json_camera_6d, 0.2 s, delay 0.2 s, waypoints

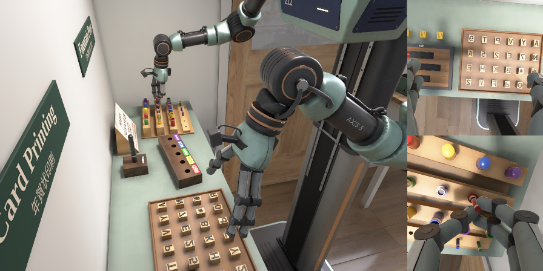R -201 -176 1184, -17 77 62, -49 -61 62, 0, tips 0 -5 145, 12 10 148, -12 3 145. L 37 107 476, -36 82 44, -26 -54 80, 126, tips 0 75 145, 12 -74 147, -12 -74 147. Base. Camera 625, 0 -83 -56
{"right": {"position": [-0.201, -0.176, 1.184], "rotation": [-0.853, 0.200, -0.482, -0.494, -0.606, 0.624], "gripper": 0.000, "thumb": [0.000, -0.005, 0.145], "index": [0.012, 0.010, 0.148], "middle": [-0.012, 0.003, 0.145]}, "left": {"position": [0.037, 0.107, 0.476], "rotation": [-0.895, -0.170, -0.413, -0.264, -0.544, 0.797], "gripper": 0.126, "thumb": [0.000, 0.075, 0.145], "index": [0.012, -0.074, 0.147], "middle": [-0.012, -0.074, 0.147]}, "base": [0.000, 0.000, 0.000]}

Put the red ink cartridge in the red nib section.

{"right": {"position": [-0.201, -0.172, 1.186], "rotation": [-0.857, 0.207, -0.472, -0.491, -0.608, 0.624], "gripper": 0.000, "thumb": [0.000, 0.003, 0.141], "index": [0.012, -0.004, 0.142], "middle": [-0.012, 0.000, 0.143]}, "left": {"position": [0.036, 0.108, 0.476], "rotation": [-0.895, -0.170, -0.413, -0.264, -0.544, 0.796], "gripper": 0.126, "thumb": [0.000, 0.075, 0.145], "index": [0.012, -0.074, 0.147], "middle": [-0.012, -0.074, 0.147]}, "base": [0.000, 0.000, 0.000]}
